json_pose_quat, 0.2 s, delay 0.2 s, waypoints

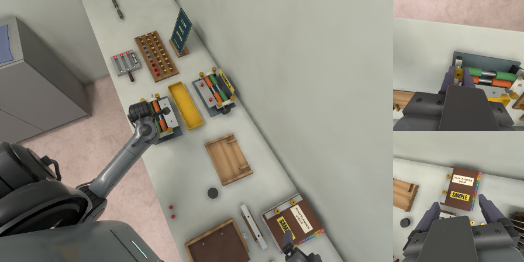R 330 -300 202, 57 0 -82, 0 -100 0, 94. L 300 382 100, 1 0 -100, 46 89 0, 22. Base. Head 42 69. Camera 202 37 902, 27 24 -93, 66 -75 0
{"right": {"position": [0.330, -0.300, 0.202], "rotation": [0.001, 0.954, 0.000, 0.300], "gripper": 0.094}, "left": {"position": [0.300, 0.382, 0.100], "rotation": [0.003, 0.239, 0.971, 0.001], "gripper": 0.022}, "base": [0.000, 0.000, 0.000], "head": [0.725, 1.200]}

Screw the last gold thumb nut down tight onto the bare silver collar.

{"right": {"position": [0.330, -0.300, 0.201]}, "left": {"position": [0.298, 0.383, 0.088], "rotation": [0.000, 0.243, 0.970, 0.000], "gripper": 0.000}, "base": [0.000, 0.000, -0.001]}
